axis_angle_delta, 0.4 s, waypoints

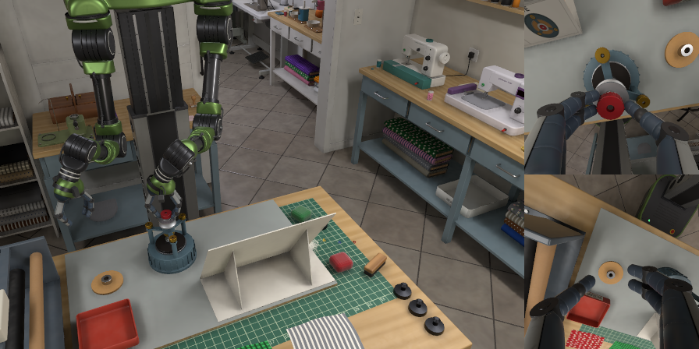R 451 -410 1085, -1 0 -100, -47 88 1, 45, tips 0 -32 145, 12 30 146, -12 30 146. L 512 -142 1053, 1 1 -100, -32 -95 -1, 35, tips 0 26 145, 12 -25 147, -12 -27 147. Base. Camera 1696 -335 1971, -76 35 -55, 42 91 0

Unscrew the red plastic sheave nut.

right position: -0.1 0.0 0.0; gripper: 4.5; thumb: 0.0 0.0 0.0; index: 0.0 0.0 0.0; middle: 0.0 0.0 0.0
left position: 0.0 0.0 0.2; rotation: -0.01 0.02 -1.00 30.7; gripper: 1.4; thumb: 0.0 -0.9 -0.2; index: 0.0 0.8 -0.2; middle: 0.0 0.8 -0.2
base: 0.0 0.0 0.0
